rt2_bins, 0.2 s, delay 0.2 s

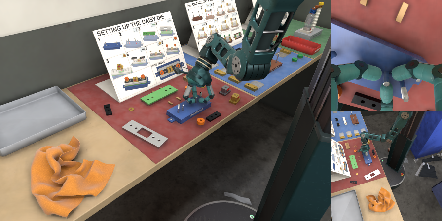R 268 -250 27, 0 -1 -100, -64 -77 0, 18, tips 0 -17 136, 15 9 136, -15 9 136. Base. Camera 198 678 656, 17 -79 -59, -97 -23 3

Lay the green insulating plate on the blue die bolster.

0 143 125 141 128 128 123 199 128 121 128 134 131 128 122 131 128 128 128 128
